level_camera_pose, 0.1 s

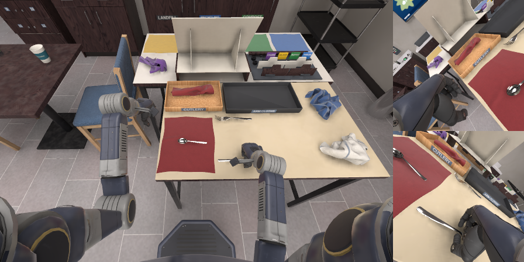R 211 699 315, -1 100 0, 0 0 100, 8, tips 18 30 106, 18 63 108, 6 43 74, -10 40 66, -21 39 60. L -199 578 449, 0 100 0, -20 0 -98, 37, tips 15 -21 125, 21 -73 125, 4 -73 125, -13 -73 122, -27 -76 109. Base. Head 0 56. Camera 707, 0 83 56, 100 0 0
R553675329499600500500500600008t500500500i500500500m500500500r500500500l500500500 L450645362500600500480500402037t500500500i500500500m500500500r500500500l500500500 B500500500 E500500

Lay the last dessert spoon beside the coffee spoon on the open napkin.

R553675329499600499500501600008m499500500l500499499 Li500501500
